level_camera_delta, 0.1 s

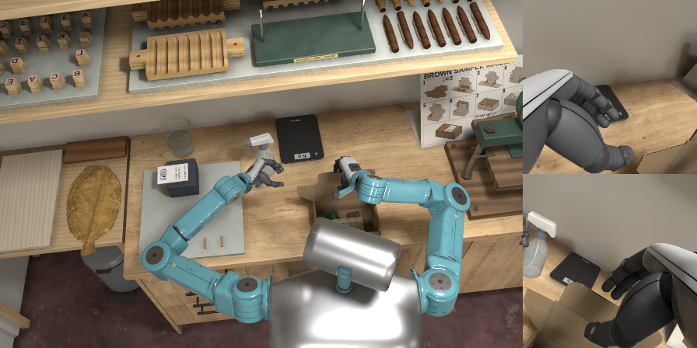R 130 1367 831, -25 95 17, -4 -19 98, 43, tips 15 18 125, 21 76 125, 4 76 125. L -56 1433 889, 75 66 4, 4 2 -100, 37, tips 15 -21 124, 21 -72 126, 4 -73 125. Base. Camera 1676, -7 84 53, 100 8 0

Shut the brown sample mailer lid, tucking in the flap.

R480504531491500496500t500500500i500500500m500500500 L490544520499500488503t500501500i501499500m500499500 B500500500
